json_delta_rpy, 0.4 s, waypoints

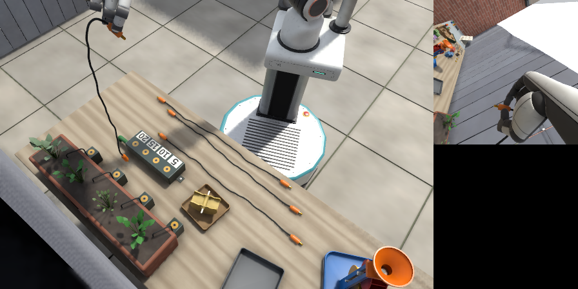R 682 -410 617, 64 -4 -77, 62 62 48, 1, tips 24 49 155, 26 78 157, 9 64 89, -14 61 79, -31 59 72. Base. Camera 1199 -40 1086, -53 -13 -83, -26 96 1

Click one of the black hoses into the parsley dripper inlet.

{"arm": {"position": {"x": -0.2, "y": -0.3, "z": 0.3}, "grip": 0.00, "thumb": {"thumb_x": 1.9, "thumb_y": 16.3, "thumb_z": -7.5}, "index": {"index_x": 3.0, "index_y": -15.2, "index_z": -8.4}, "middle": {"middle_x": 0.0, "middle_y": 0.0, "middle_z": -0.1}, "ring": {"ring_x": -0.7, "ring_y": 0.1, "ring_z": 0.0}, "little": {"little_x": 0.6, "little_y": -0.1, "little_z": 0.1}}, "base": {"forward": 0.0, "left": -0.1, "turn_left": 0.0}}
